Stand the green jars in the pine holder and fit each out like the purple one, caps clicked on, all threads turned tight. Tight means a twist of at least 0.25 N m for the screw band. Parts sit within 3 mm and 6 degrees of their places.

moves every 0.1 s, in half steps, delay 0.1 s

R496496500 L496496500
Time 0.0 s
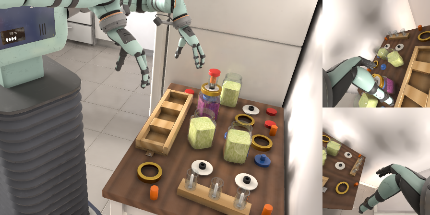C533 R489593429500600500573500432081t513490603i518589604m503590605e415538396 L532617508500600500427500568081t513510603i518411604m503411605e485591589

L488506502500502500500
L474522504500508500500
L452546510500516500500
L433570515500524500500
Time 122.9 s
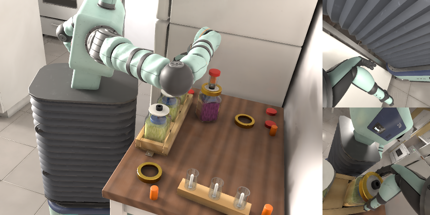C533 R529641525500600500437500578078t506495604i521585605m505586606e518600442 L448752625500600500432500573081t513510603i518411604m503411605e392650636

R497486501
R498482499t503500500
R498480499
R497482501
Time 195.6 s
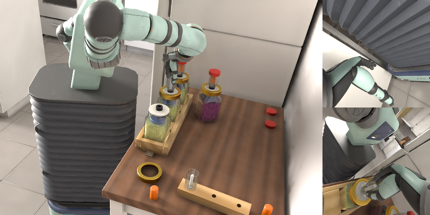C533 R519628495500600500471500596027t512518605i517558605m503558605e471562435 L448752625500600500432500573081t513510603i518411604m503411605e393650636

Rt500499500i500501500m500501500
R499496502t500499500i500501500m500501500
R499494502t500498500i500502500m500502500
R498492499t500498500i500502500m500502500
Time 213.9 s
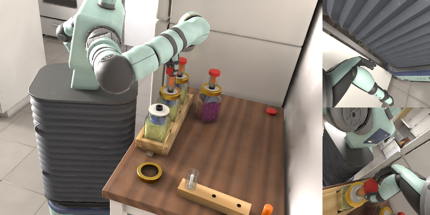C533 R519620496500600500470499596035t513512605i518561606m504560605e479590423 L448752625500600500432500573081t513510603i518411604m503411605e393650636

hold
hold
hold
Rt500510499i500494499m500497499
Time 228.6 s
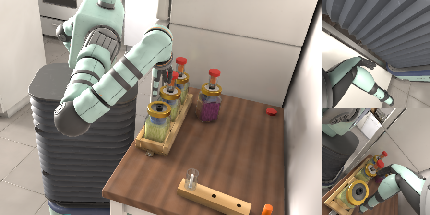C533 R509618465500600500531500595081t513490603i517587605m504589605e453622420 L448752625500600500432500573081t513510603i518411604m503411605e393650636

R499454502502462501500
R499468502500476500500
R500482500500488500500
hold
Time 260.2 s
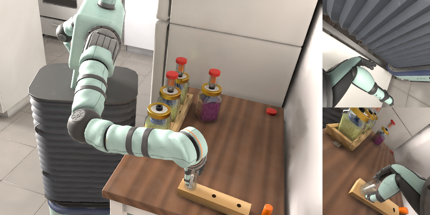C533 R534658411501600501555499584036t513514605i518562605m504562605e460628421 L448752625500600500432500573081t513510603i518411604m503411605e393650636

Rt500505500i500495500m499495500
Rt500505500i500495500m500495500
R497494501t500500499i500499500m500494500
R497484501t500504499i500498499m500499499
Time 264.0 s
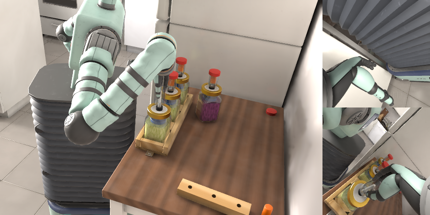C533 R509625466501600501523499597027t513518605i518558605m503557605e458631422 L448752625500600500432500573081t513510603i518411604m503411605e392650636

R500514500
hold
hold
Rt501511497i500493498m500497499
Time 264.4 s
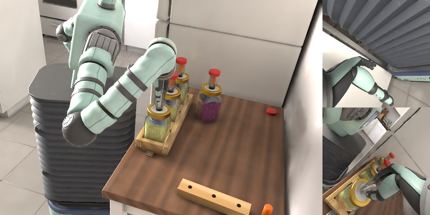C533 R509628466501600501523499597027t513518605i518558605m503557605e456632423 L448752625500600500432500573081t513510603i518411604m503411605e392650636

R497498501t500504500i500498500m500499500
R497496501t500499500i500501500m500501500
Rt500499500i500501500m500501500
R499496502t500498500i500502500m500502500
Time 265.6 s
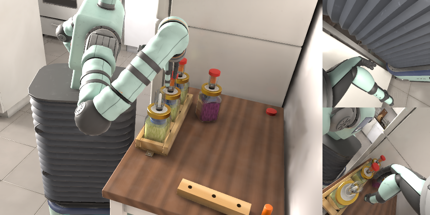C533 R518613466500600501523499597047t512509605i518569605m503569605e466620420 L448752625500600500432500573081t513510603i518411604m503411605e392650636

R549480503e532466502
R523490501
hold
hold
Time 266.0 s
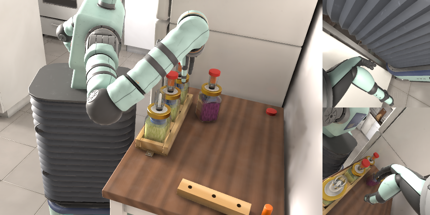C533 R527610467500600501523499597048t512509605i518569605m503569605e473611420 L448752625500600500432500573081t513510603i518411604m503411605e393650636

hold
hold
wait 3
R502498501500502500500
R519500495499512502500e508502501
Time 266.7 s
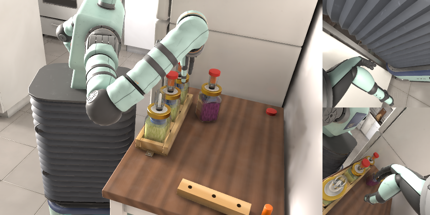C533 R527610467501600501523499597048t512509605i518569605m503569605e473612420 L448752625500600500432500573081t513510603i518411604m503411605e393650636

R549502486497530501500e528508505
R582506475499550502500e544514510
R609508467499566502500e555516514
R626506463498578504500e561512519
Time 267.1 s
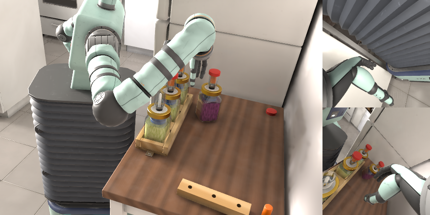C533 R537611464499600500544500590048t512509605i518569605m503569605e479613421 L448752625500600500432500573081t513510603i518411604m503411605e392650636

R629504465499580502500e570506525
R621498470499576497500e567500526
R604492474496568494500e559494525
R579488481496554494500
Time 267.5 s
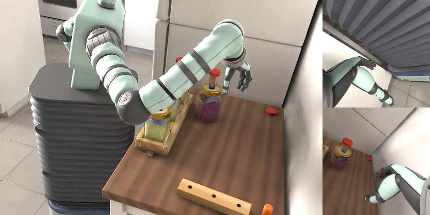C533 R565613456496600502586502551048t512509605i518569605m503569605e494614426 L448752625500600500432500573081t513510603i518411604m503411605e393650636

R550488488496534494500
R521492496498516495500
hold
hold
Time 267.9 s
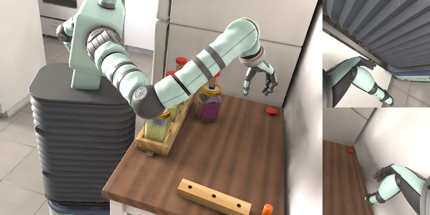C533 R577611453499600500596501527048t512509605i518569605m503569605e501612429 L448752625500600500432500573081t513510603i518411604m503411605e393650636

R501510483499504497500t500501500i500499500
R503528462499508497500t500503500i500498500m500499500
R506548440498514499500t501508500i500495500m500497500
R508564419498520499500t500501500i499500500m501500500
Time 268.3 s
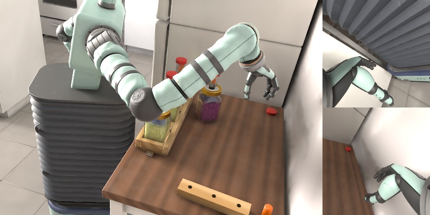C533 R578615449501600500597499523047t512509605i518569605m503569605e499614429 L448752625500600500432500573081t513510603i518411604m503411605e393650636

R509572411500522500500i500501500
R511576407500524500500m500501500
R511576405498524499500
R511576405498524499500t500499500
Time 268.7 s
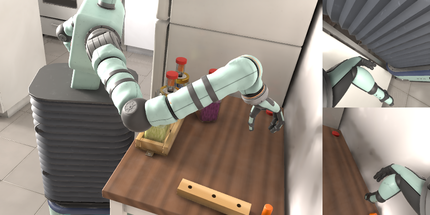C533 R581631429500600501600500507044t513511605i518568605m504569605e494622428 L448752625500600500432500573081t513510603i518411604m503411605e393650636

R511576405498524499500
R511576407497522501500
R509570415497520501500
R508558430498518499500
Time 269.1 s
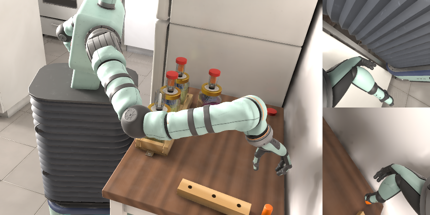C533 R583646410500600501600500491045t513511605i518568605m503569605e495628429 L448752625500600500432500573081t513510603i518411604m503411605e393650636

R504542448496514498500
R503526467496510498500
R501510483498506499500
hold
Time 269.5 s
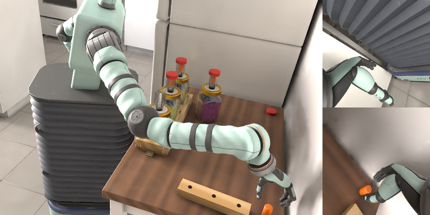C533 R585659395500600500598500479045t513510605i518568605m503569605e499629432 L448752625500600500432500573081t513510603i518411604m503411605e393650636

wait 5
R499494502
hold
hold
hold
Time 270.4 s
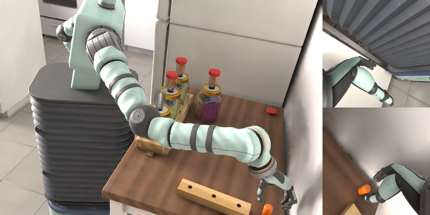C533 R585660394500600499598500478045t513510605i518568605m503569605e499629432 L448752625500600500432500573081t513510603i518411604m503411605e393650636

R497508503t500505500i500495500m500495500
R497520503
R497524503i500495500m500495500
R499522502t500504500i500495500m500495500
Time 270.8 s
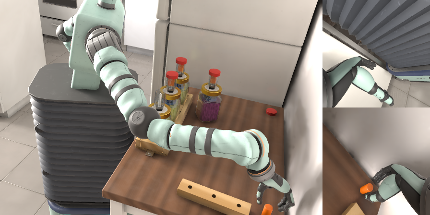C533 R585663395500600499598500478038t513514605i518564605m503565605e499631433 L448752625500600500432500573081t513510603i518411604m503411605e393650636

R499512502t500505500i500495500m500495500
Ri500495500m500495500
Rt500505500i500494500m500495500
Rt500505500i500494500m500495500
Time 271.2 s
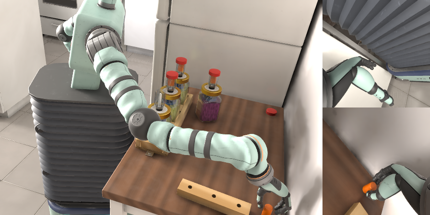C533 R585666395500600499598500478028t513519605i518559605m503559605e499632433 L448752625500600500432500573081t513510603i518411604m503411605e393650636

Rt500506500i500494500m500495500
Rt500505500i500494500m500495500
Ri500494500m500495500
Rt500500499i500499500m500495500
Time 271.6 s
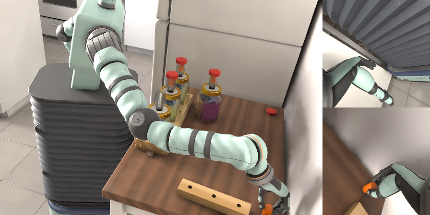C533 R585666395500600499598500478018t513523605i518553606m503553605e499632433 L448752625500600500432500573081t513510603i518411604m503411605e393650636

Ri500500499m500497500
R497492501t501508498i500495498m500500499
R497476501t501513497i499492498m500499499
R496458505500498500500
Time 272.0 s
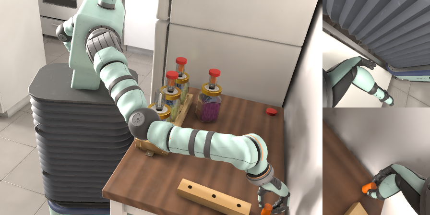C533 R585665395500600499598500478017t513523605i518552605m503552605e499632433 L448752625500600500432500573081t513510603i518411604m503411605e393650636

R482442518500492500500m500497499
R464432535500482500500t501510498
R442434552500470500500
R426440569500462500500t501511497i500491497m501496498
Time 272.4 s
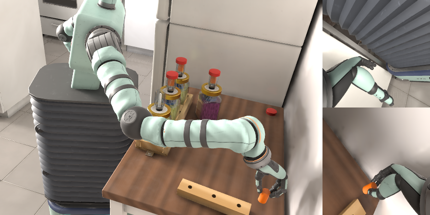C533 R580653400501600499599499487015t512524605i517552606m503552606e493629429 L448752625500600500432500573081t513510603i518411604m503411605e393650636

R419444575502458501500t501513497
R418444577504456502500
R418444578502456501500
R418444577502456501500
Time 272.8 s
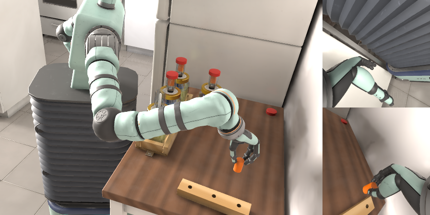C533 R562641416501600499598499519015t512524605i518551606m504552605e476627423 L448752625500600500432500573081t513510603i518411604m503411605e393650636

R418444577504456502500
R418444577502456501500
R418444577501456503500
R418444577501458503500
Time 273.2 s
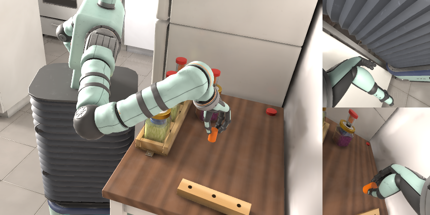C533 R545630432502600499587499549015t512524605i518551606m504552605e465624421 L448752625500600500432500573081t513510603i518411604m503411605e393650636

R420444577504458502500
R420444577503456503500e488494497
R419444575501456503500t503513496
R422448574502458501500
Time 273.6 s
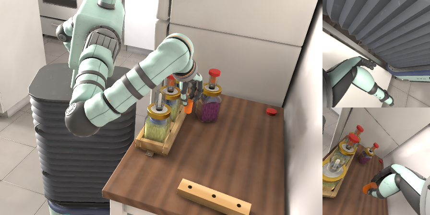C533 R527618449501600499567499574015t512524605i518551606m504552605e460622420 L448752625500600500432500573081t513510603i518411604m503411605e393650636

R426462569502460501500
R433478561501464503500
R450494546501474503500
R468504530502482501500
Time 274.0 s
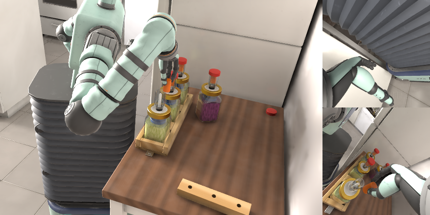C533 R512612463501600499544500590015t513524605i518552606m504552605e460621420 L448752625500600500432500573081t513510603i518411604m503411605e393650636

R485504515
hold
hold
hold
R497498503
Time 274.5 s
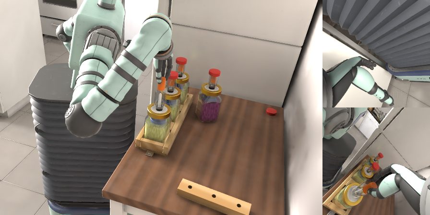C533 R509613465501600500539499592015t513524605i518552606m504552605e460623420 L448752625500600500432500573081t513510603i518411604m503411605e393650636

R496500505
R497510503
R497518501
R499522502
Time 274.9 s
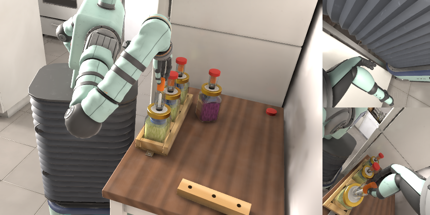C533 R509614466501600500539499592015t513524605i518552606m504552605e459624420 L448752625500600500432500573081t513510603i518411604m503411605e393650636

R499524502
R499524502
R499520502
R499510502
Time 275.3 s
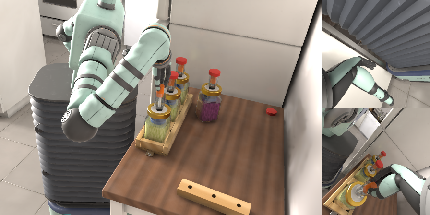C533 R509620466501600500539499592015t513524605i518552606m504552605e457628421 L448752625500600500432500573081t513510603i518411604m503411605e393650636

hold
hold
hold
hold
R500498500
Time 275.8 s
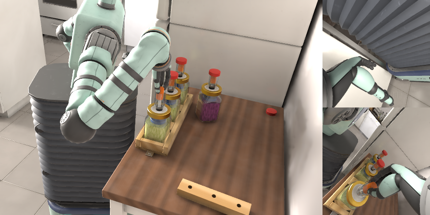C533 R509622466501600500539499592015t513524605i518552606m504552605e456629422 L448752625500600500432500573081t513510603i518411604m503411605e393650636

R500500500
hold
hold
R500498500t501506499i499495499m500498500
Rt500501500i500500501m500499500
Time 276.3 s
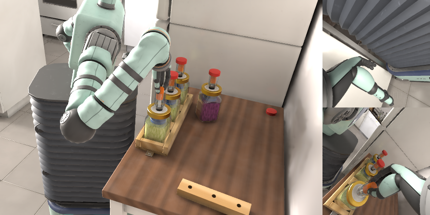C533 R509622466501600500539499592015t513524605i518552606m504552605e456629422 L448752625500600500432500573081t513510603i518411604m503411605e393650636

R500496500t500499500i500501500m500501500
Rt500499500i500502500m500502500
Rt500498499i500502499m500503499
R499492502t500498500i500503500m500503500
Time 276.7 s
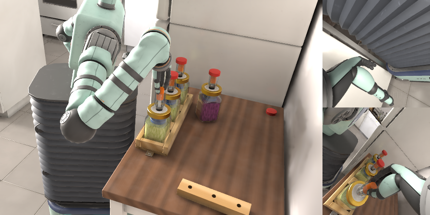C533 R509622466501600500539499592019t513522605i518554606m504554606e456629422 L448752625500600500432500573081t513510603i518411604m503411605e393650636

R507472503t500494500i500508499m500507500
R521454502t500496500i500507499
R550452504m500504500
R578458506i499501500
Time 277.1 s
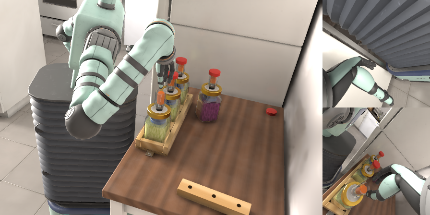C533 R513615466501600500539499592030t513518605i518560605m504560605e460624420 L448752625500600500432500573081t513510603i518411604m503411605e393650636

R571470506500500500500
R549480503
R523488501
hold
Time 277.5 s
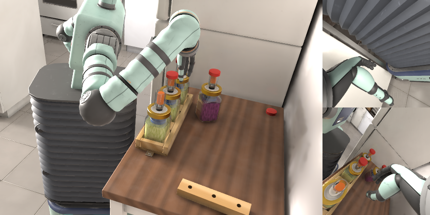C533 R526610466500600500539500592030t513518604i517561605m504560605e469612419 L448752625500600500432500573081t513510603i518411604m503411605e393650636

hold
hold
hold
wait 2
R498496504
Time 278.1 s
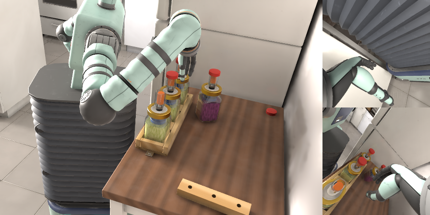C533 R526610466501600500539499592030t513518604i517560605m504560605e470612419 L448752625500600500432500573081t513510603i518411604m503411605e393650636

hold
hold
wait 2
R501498503499494497500
R507500505497486492500e508504501
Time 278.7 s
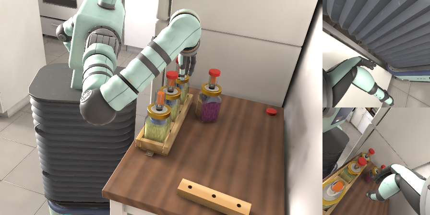C533 R526610467501600500539499592030t513518604i517560605m504560605e470611419 L448752625500600500432500573081t513510603i518411604m503411605e393650636

R514502508495480485500e518508503
R521504511493472480500e523510503
R531506515491462475500e528504505
R537504520490454468500e532500507
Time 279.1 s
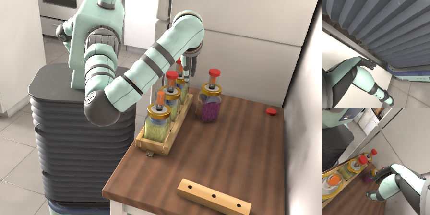C533 R530611468511599498524499597030t513518604i517560605m504560605e473613420 L448752625500600500432500573081t513510603i518411604m503411605e393650636

R541504526488446462500e538504507
R545504532485438457500e546504510
R553500539483432452500e550496514
R555496549481426447500e550494514
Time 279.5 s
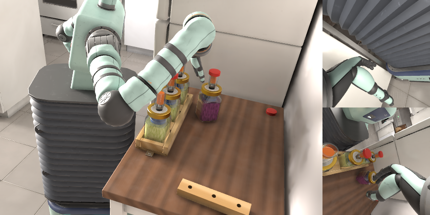C533 R541612473539592499484508598030t513518604i517560605m504560605e482613422 L448752625500600500432500573081t513510603i518411604m503411605e392650636

R555494555478418443500e555488519
R556488562475414440500e558482522
R555482571473410435500e554474522
R548480576470404431500e554466527
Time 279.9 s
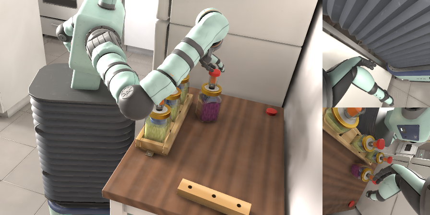C533 R553611484566573516444535575030t513518604i517560605m504560605e494609426 L448752625500600500432500573081t513510603i518411604m503411605e392650636

R542476580467402432500e551460528
R535474582466400432500e548454531
R527476581462398430500e540450530
R519476575459398433500e533438531
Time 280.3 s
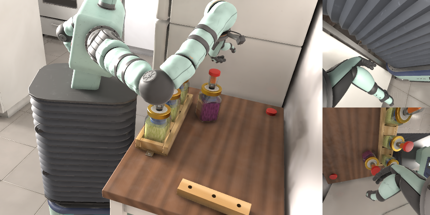C533 R565606505568543560443582505030t513518605i517560605m504560605e506600432 L448752625500600500432500573081t513510603i518411604m503411605e392650636

R512476566453398435500e526434530
R506478554453400437500e518434529 Le500500500
R503482545451402441500e509432530
R500484530447408445500e502434527
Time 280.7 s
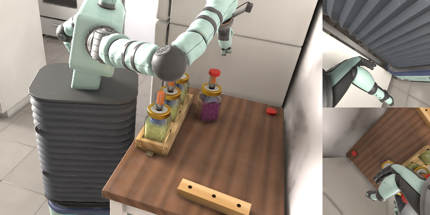C533 R567601520529544585507587452030t513518604i517560605m504560605e512586439 L448752625500600500432500573081t513510603i518411604m503411605e392650636

R499484517445414449500e496434526
R502484505447418456500e490438524
R502482494447426461500e484440522
R502482486447432465500e480446518
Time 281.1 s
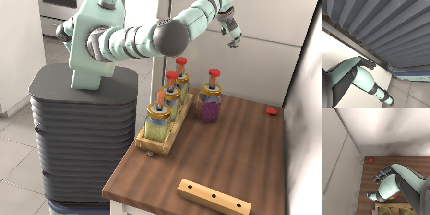C533 R567599524496573569571550450030t513518605i517560605m504560605e511572445 L448752625500600500432500573081t513510603i518411604m503411605e392650636

R502480479448440470500e478450517
R504480474452448474500e477458514
R505480472456454480500e476464510
R503480471461462484500e479470509
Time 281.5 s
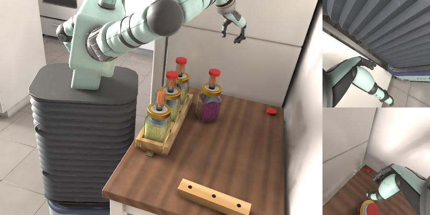C533 R568597520492593536595518474030t513518604i517560605m504560605e506561449 L448752625500600500432500573081t513510603i518411604m503411605e392650636

R502482475467470486500e480474507
R500484478474476489500e482480506
R501486483482482492500e488486504
R500490489489490495500e494492504
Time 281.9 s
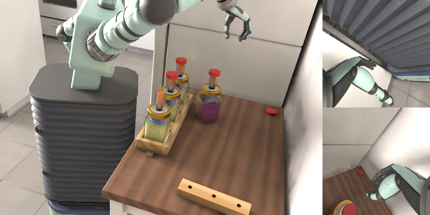C533 R569593512498600506600502501030t513518605i517560605m504560605e502555450 L448752625500600500432500573081t513510603i518411604m503411605e392650636

R500494496494496498500
hold
hold
hold
